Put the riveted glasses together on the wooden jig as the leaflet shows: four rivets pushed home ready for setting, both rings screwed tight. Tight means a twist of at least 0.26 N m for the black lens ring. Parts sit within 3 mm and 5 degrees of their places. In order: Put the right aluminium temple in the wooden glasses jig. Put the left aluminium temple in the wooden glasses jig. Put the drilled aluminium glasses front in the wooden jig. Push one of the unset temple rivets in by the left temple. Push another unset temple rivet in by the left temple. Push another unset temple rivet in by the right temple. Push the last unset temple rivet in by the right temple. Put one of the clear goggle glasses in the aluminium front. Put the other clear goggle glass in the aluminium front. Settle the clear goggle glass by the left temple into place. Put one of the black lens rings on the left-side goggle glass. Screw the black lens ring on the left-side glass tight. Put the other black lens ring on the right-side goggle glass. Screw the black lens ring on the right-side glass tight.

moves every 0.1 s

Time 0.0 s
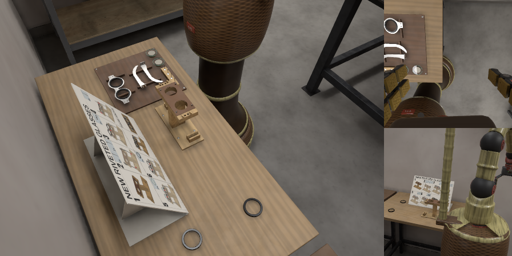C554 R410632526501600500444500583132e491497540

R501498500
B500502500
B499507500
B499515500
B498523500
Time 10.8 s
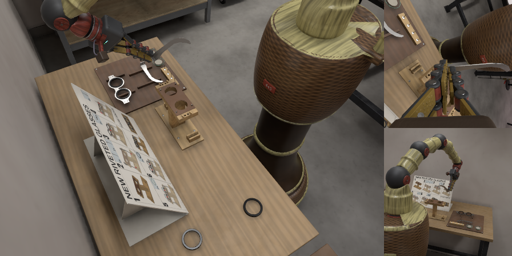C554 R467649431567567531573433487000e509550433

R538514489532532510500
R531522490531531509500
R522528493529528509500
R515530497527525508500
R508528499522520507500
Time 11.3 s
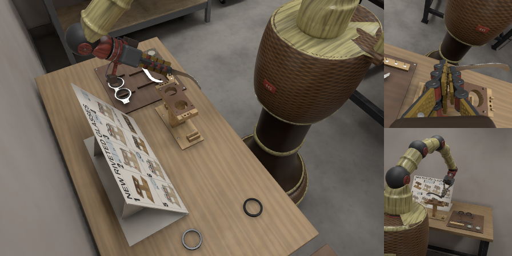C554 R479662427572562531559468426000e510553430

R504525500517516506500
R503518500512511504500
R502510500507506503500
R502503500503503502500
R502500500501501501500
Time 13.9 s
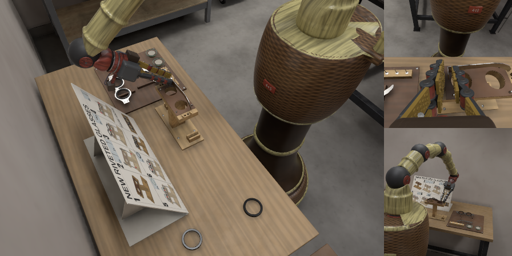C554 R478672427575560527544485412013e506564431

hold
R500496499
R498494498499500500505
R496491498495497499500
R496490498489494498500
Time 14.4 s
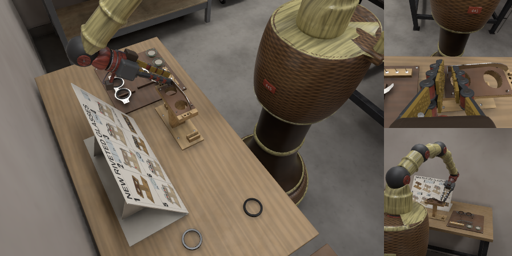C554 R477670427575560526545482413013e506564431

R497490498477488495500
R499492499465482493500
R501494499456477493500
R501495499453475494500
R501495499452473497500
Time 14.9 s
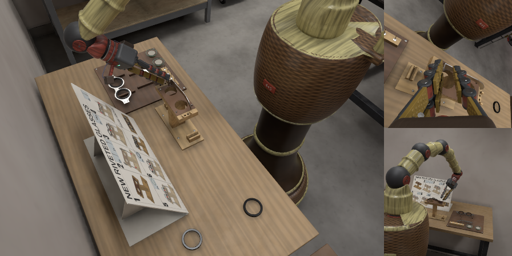C554 R476667426576564512562434458018e506559436

R502496499452473498500
R501495499451473501500
R502495499451473503500
R501495500452472505500
R502495499453472507500
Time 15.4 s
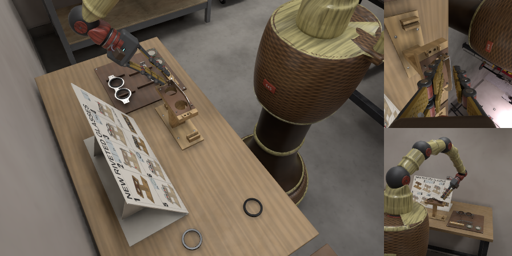C554 R476666425574566491561438550018e507554444

R501495499453472510500
R501495498453472512500
R503495499454472514500
R504496498455472516500
R505496497456472519500
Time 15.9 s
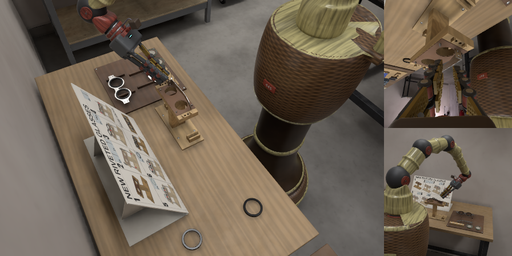C554 R476664425570566471527513595018e509551451

R508497496456473520500
R510497494457473522500
R512497494458473524500
R513497493459474527500
R514498493459475529500
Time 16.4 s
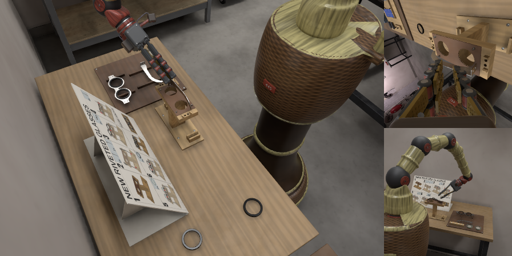C554 R481664422562563453468575558018e513546457

R513498493460475531500
R514498493462475532500
R514498493464476534500
R513498493465477535500
R512498494468479535500
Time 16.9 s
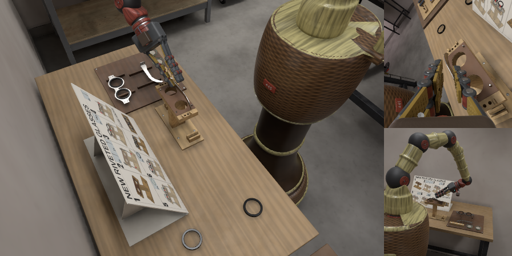C554 R487664418551557436418555483018e518543462

R512498495472482532500
R510498496478486527500
R508498496483489522500
R505498497489493515500
R504498498494496509500
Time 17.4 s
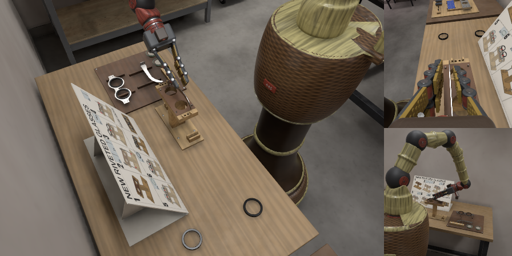C554 R491664416544551426413504451018e522542464

R502498499497498504500
hold
hold
hold
R503500497
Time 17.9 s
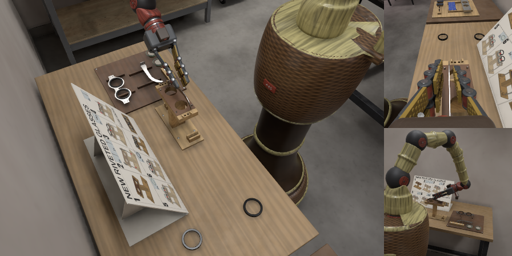C554 R491664416543551426414500450018e522543464

R504502494500501500500
R506505489
R508507486501501500500
R510509484
R510508484
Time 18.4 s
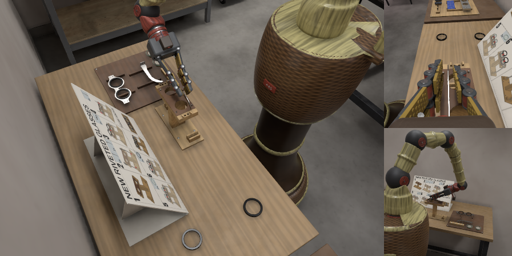C554 R494668410542551425413501451018e522544461

R509507487
R506504491
R504501496
R502499499
hold
R501499500500500500482
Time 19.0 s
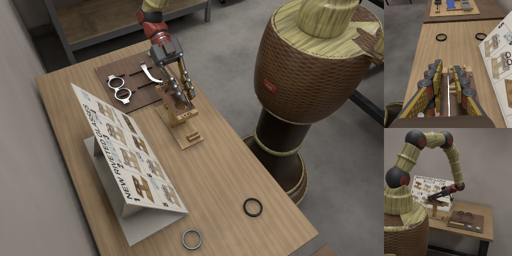C554 R496670407542551425413500451018e522545459

hold
R502498500
hold
R502498500
hold
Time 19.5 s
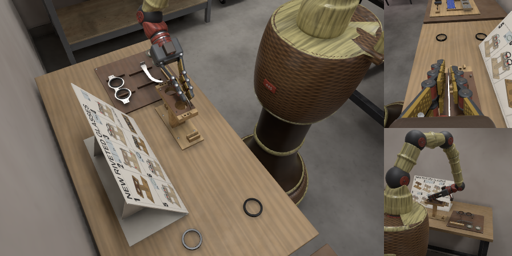C554 R496670407542551425413501451006e522545459

hold
hold
hold
hold
hold
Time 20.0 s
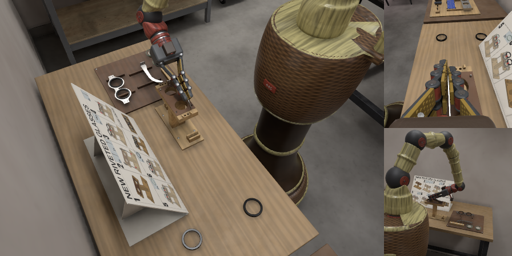C554 R496670407542551425413501451001e522545459

hold
R502495499
R502492499501500499500
R504488497505501496500
R507487494510502493500
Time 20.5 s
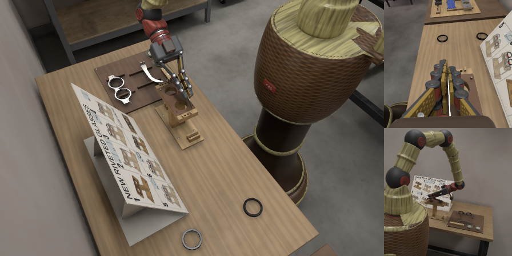C554 R496667406544553427412506452000e523543458

R511488489518504488500
R515492485526506483500
R518495481533509481500
R520499479538511481500
R519501479541513483500
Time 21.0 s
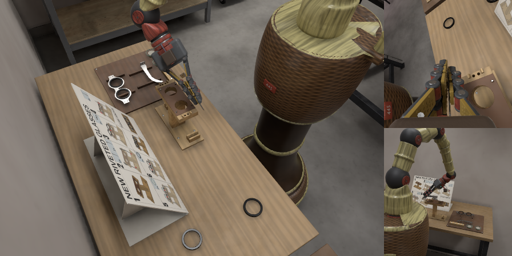C554 R505665398553571454416551481000e529532445

R516504480541515486500
R511510482542516489500
R506517484542517492500
R500524486542518495500
R495529487542519499500
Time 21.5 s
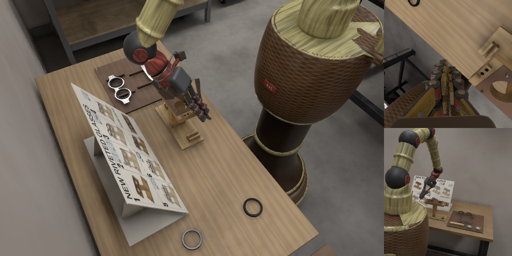C554 R507674390558582497428553546000e529535424

R491535489542519503500
R488538490541518507500
R487537494538517509500
R487533497533514510500
R488529503526511510500
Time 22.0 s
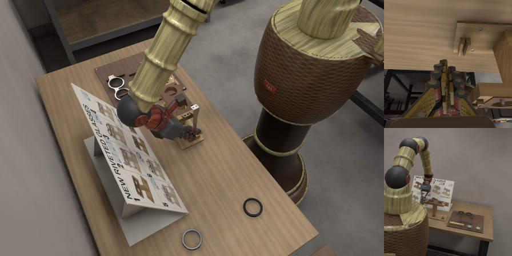C554 R500692385552577536444499583000e524558403

R489525508519508509500
R490518512512506506500
R491512513506503504500
R494507511502501502500
R496503507
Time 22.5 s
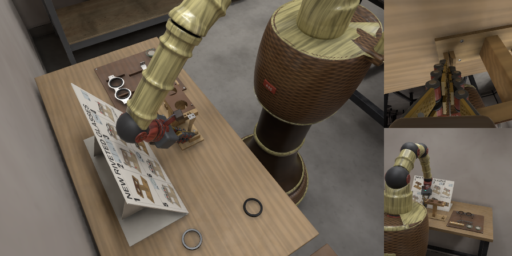C554 R496700390549575545451481585000e521570400

R499500504
R500499502
hold
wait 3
R500498502
R500498503
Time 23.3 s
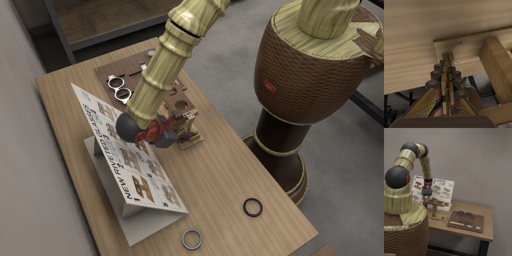C554 R495700390549575545451481585000e521570400

hold
hold
hold
R500500502500501500500
R500502503
R500504504499501499500
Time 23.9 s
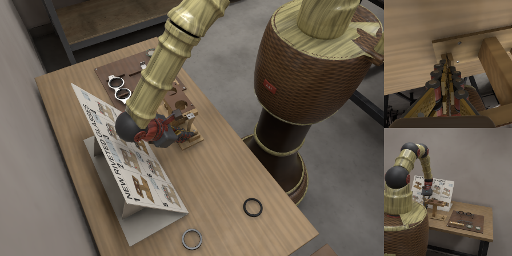C554 R495701391549575544451481585000e520571400

R500505504498502498500
R499505505494502496500
R498503505490501494500
R498502505489501494500
R499502505491500495500
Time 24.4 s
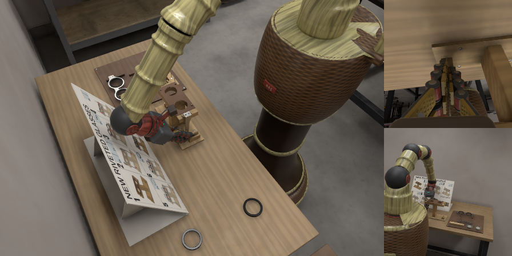C554 R494704392556575535452495588000e517573405

R500503503495500497500
R501504502
R501504502
R500503502
R500500502499500500500
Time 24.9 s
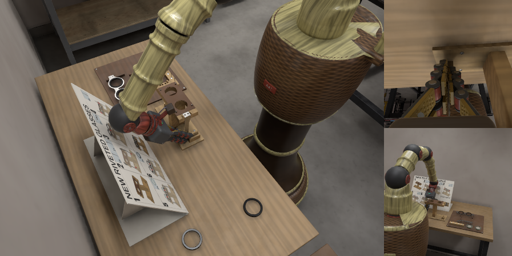C554 R494706392558575532452500588000e515575406

R500500502
hold
hold
R500500502499500500510
R500500502499500500507
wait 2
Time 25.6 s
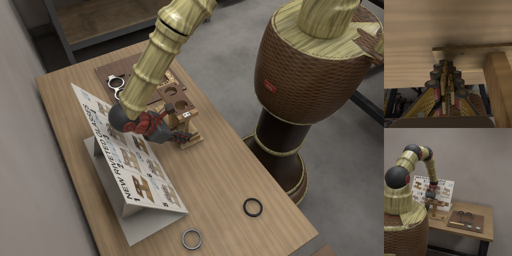C554 R494706393558575531453500588006e515575407

hold
hold
hold
hold
R500498500500500502500
R497497499499500503500
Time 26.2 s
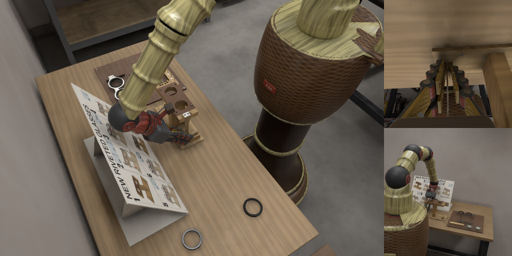C554 R494706393558576531453500588013e515575407

R491494495496499506500
R486492492495500509500
R486490487494500510500
R490489484495501510500
R495487483499504507500
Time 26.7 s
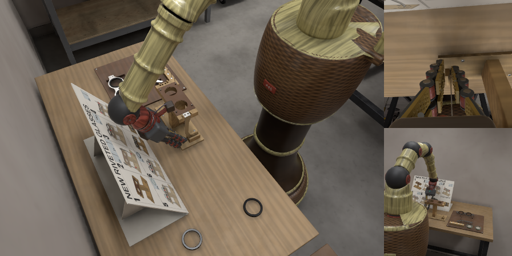C554 R488703387546585524453501588013e518566407

R497485487503508505500
R489485500509517504500
R478482516513525506500
R467482533518533507500
R460481543521537509500
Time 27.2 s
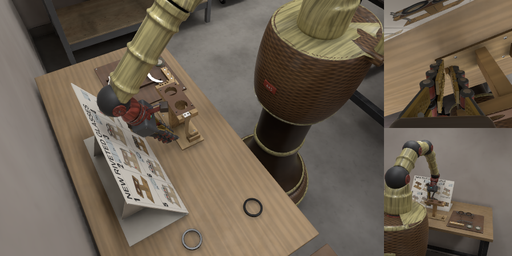C554 R480695389545586524485480597013e516564410

R459483548522539509500
R461485549523539510500
R465489552523539510500
R467491554524539510500
R470494557524539511500
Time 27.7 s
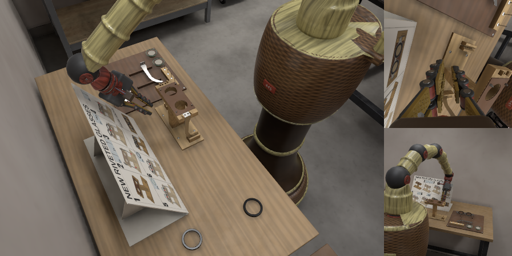C554 R460689414548584526553449568013e507568425

R472497558524538511500
R473499559524538511500
R475500559525538511500
R478502559525537511500
R481505559525537512500
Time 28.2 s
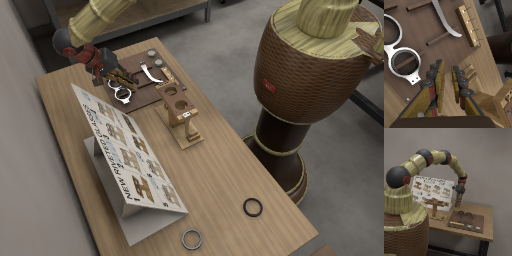C554 R445689444551581527585448494013e499578441

R486508560526537512500
R490511560526537512500
R494513556524534512500
R497513551522530511500
R500512542519525509500
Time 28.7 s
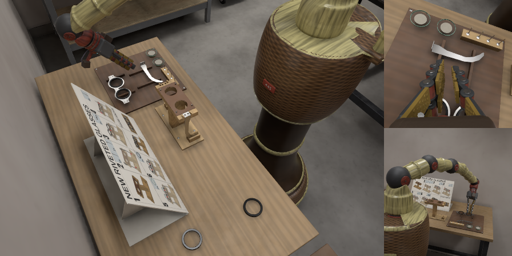C554 R438695473553580529567482428013e496591456

R501510533515520507500
R501506522510513505500
R502503513506507503500
R502500505503503502500
hold
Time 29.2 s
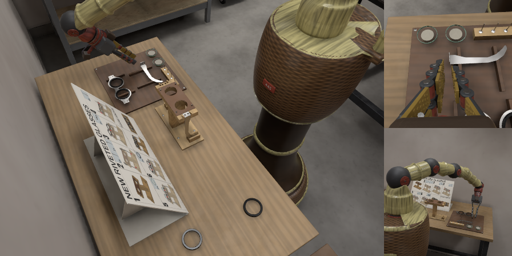C554 R438699484553579530550499413013e496597461

hold
hold
R504500501
R506502501
R509506503500501500500
